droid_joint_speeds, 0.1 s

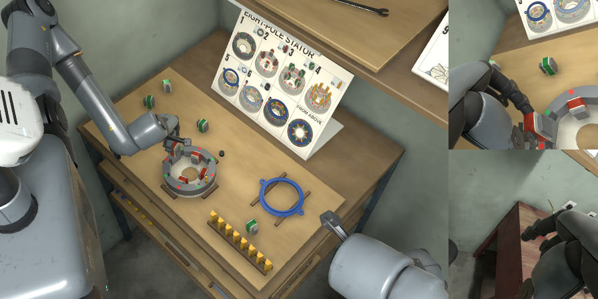R joints 63 84 -34 104 -99 82 -145, 554 -244 494, 0 0 -100, 100 0 0, 71, tips 17 -13 122, 29 105 124, 6 44 75, -13 40 67. L joints 7 97 -64 141 16 -78 143, 334 385 135, 0 -1 -100, -41 -91 1, 9, tips 15 -28 123, 25 -62 125, 6 -45 64, -14 -43 57. Torso joints 861. Base. Camera 240 -393 1200, 17 55 -82, 95 -31 -1

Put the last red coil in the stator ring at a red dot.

[-0.03, 0.04, 0.02, 0.01, 0.02, -0.02, -0.01, 0.26, 0.000, 0.000, 0.000, 0.000, 0.000, 0.000, 0.000, 0.000, 0.000, 0.000, 0.000, 0.000, -0.07, -0.33, -0.12, -0.28, -0.25, -0.01, 0.01, 1.00, 0.000, 0.000, 0.000, 0.000, 0.000, 0.000, 0.000, 0.000, 0.000, 0.000, 0.000, 0.000, 0.000, 0.000, 0.000, 0.00]
